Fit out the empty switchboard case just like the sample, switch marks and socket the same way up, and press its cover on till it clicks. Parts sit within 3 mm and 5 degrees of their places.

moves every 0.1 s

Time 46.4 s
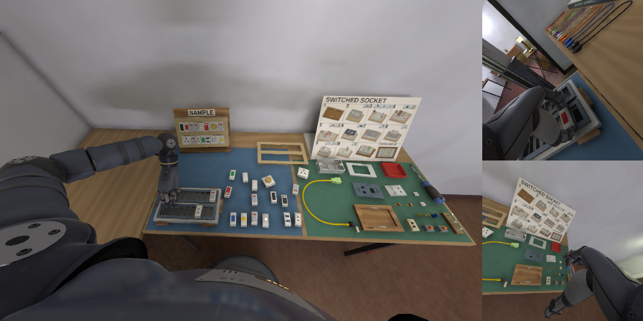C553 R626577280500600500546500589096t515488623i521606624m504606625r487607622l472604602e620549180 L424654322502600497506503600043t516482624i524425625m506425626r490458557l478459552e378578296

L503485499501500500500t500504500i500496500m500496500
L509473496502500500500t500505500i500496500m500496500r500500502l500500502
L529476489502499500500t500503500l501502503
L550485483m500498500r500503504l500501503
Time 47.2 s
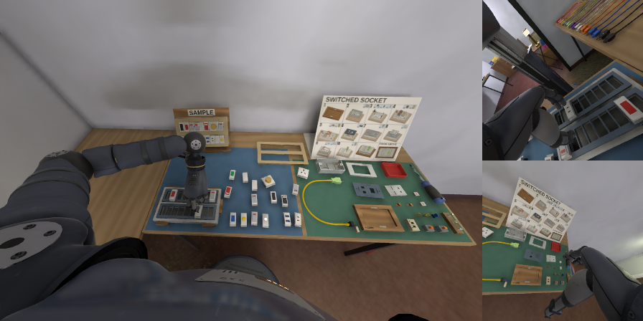C553 R626577280500600500546500589096t515488623i521606624m504606625r487607622l472604602e620549180 L452644313501600500504500600053t515487624i524419625m506419625r490460563l479462557e390584305

L562500478500498500500r500500502
L563500479r500500502l500500501
L561500480500499500500r500500502l500500501e550517517
L557500481500499500500e549513514
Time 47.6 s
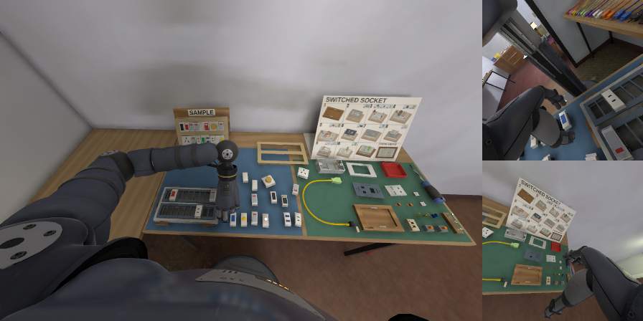C553 R626577280500600500546500589096t515488623i521606624m504606625r487607622l472604602e620549180 L479644303500600500502500600053t515487624i523419625m506419625r490460565l479461559e410593313

L546503485
L532506489500499500500
L516504494
hold
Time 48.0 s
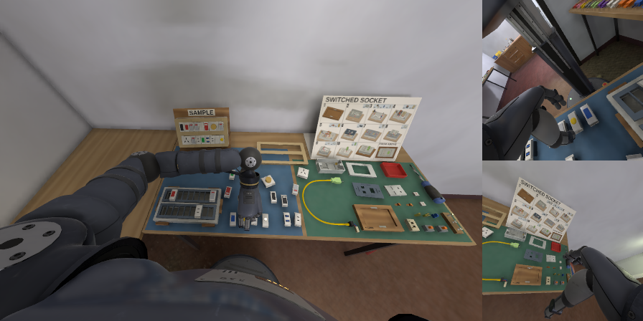C553 R626577280500600500546500589096t515488623i521606624m504606625r487607622l472604602e620549180 L497646297499600500500500600053t515487624i523419625m506419625r490460566l479461559e424597316

L499500500
hold
L500503500
L500514500
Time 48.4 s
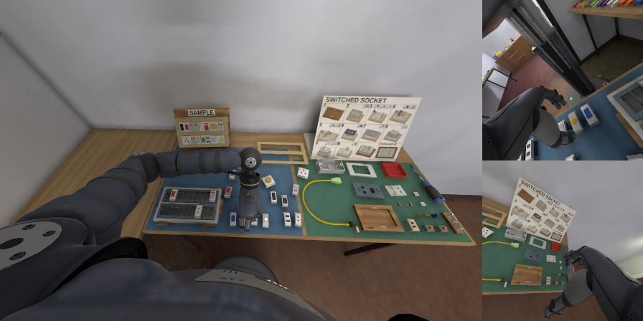C553 R626577280500600500546500589096t515488623i521606624m504606625r487607622l472604602e620549180 L497646297500600500500500600053t515487624i523419625m506419625r490460566l479461559e424597316

L499525499
L499527499
L499522500500500499500
L500512500
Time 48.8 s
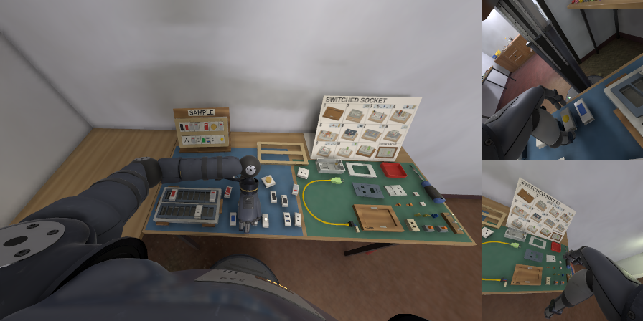C553 R626577280500600500546500589096t515488623i521606624m504606625r487607622l472604602e620549180 L497655297500600500500500600053t515487624i523419625m506419625r490460566l479461559e424601313

hold
hold
hold
Lt499495500i500505500m500505500
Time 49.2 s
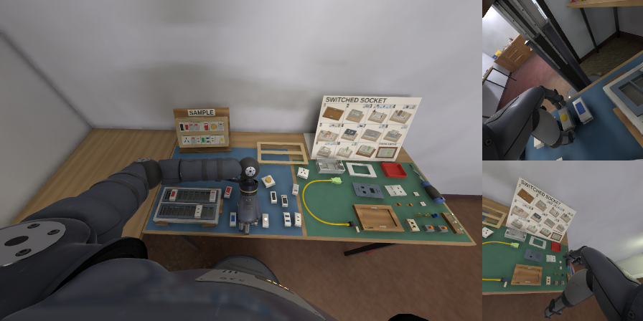C553 R626577280500600500546500589096t515488623i521606624m504606625r487607622l472604602e620549180 L497657297500600500500500600053t516487624i523419625m506419625r490460566l479461559e424601313

hold
Lt500495500i500505500m500505500
Lt500498500i500501500m500501500
Lt501493499i500502500m500503499r500500498l500499499
Lt501492499r500500497l501500497
